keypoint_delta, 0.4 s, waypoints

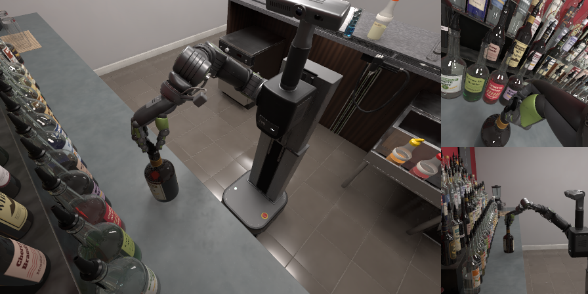R -158 414 341, -2 95 -31, -96 -11 -25, 17, tips 16 33 114, 25 66 113, 7 66 114, -11 61 111, -28 63 99. Camera 650, 3 77 63, 100 -3 0

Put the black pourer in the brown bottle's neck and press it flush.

R500489502504501500495499498t500498500i500501500m500501500r500502500l500501500
